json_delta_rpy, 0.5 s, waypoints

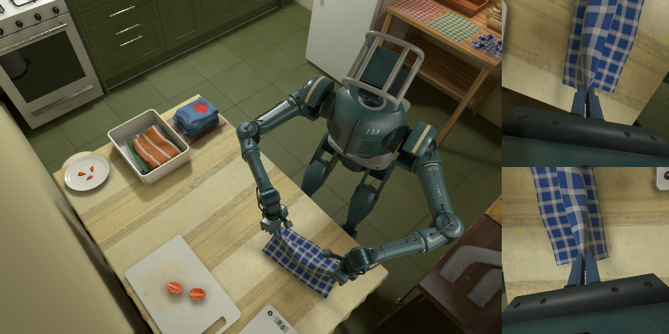R 534 -51 872, 5 28 -96, 100 -3 4, 5. L 541 205 868, 2 -19 -98, -100 3 -3, 5. Base. Camera 1090 219 2180, -47 -34 -82, -59 80 1

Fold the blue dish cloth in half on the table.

{"right": {"position": {"x": -49.7, "y": -2.4, "z": -50.3}, "rotation": {"roll": -0.2, "pitch": 5.7, "yaw": -0.1}}, "left": {"position": {"x": -44.5, "y": -2.8, "z": -50.4}, "rotation": {"roll": -0.3, "pitch": 5.6, "yaw": -2.9}}, "base": {"forward": 0.0, "left": -0.1, "turn_left": 0.0}}
